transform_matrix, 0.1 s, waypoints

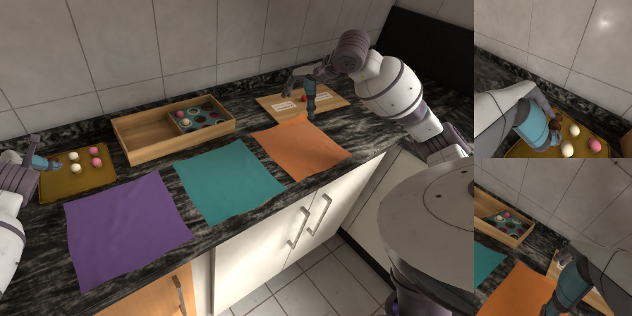R 746 -266 172, 0 0 -100, 100 0 0, 119, tips 21 -14 152, 30 130 154, 6 130 155. L 890 515 71, 54 -46 -70, -66 -76 0, 15, tips 21 -32 153, 23 -81 155, 9 -54 90. Base. Camera 166 326 662, 61 -38 -70, -47 -88 7
right matrix: 0.000 1.000 0.000 0.746 1.000 0.000 -0.001 -0.266 -0.001 0.000 -1.000 0.172; gripper: 0.119; thumb: 0.021 -0.014 0.152; index: 0.030 0.130 0.154; middle: 0.006 0.130 0.155
left matrix: 0.531 -0.656 0.536 0.890 -0.463 -0.755 -0.464 0.515 0.709 -0.002 -0.705 0.071; gripper: 0.015; thumb: 0.021 -0.032 0.153; index: 0.023 -0.081 0.155; middle: 0.009 -0.054 0.090
base: 0.000 0.000 0.000

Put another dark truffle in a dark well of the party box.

right matrix: 0.000 1.000 -0.001 0.746 1.000 0.000 -0.001 -0.267 -0.001 -0.001 -1.000 0.172
left matrix: 0.531 -0.660 0.532 0.890 -0.477 -0.752 -0.455 0.487 0.700 -0.012 -0.714 0.102; gripper: 0.012; thumb: 0.021 -0.034 0.153; index: 0.023 -0.079 0.155
